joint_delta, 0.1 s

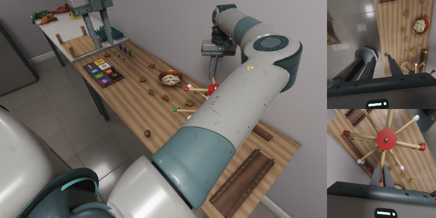R joints 101 18 -106 58 -74 85 11, 770 -158 307, -1 0 -100, -45 89 0, 11. L joints 128 42 -104 108 120 -93 136, 521 211 498, 0 0 -100, 95 -31 0, 44. Torso joints 763. Base. Camera 113 -325 803, 56 39 -74, 52 -85 -5

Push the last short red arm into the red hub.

R500503500506499500498489 B500500500
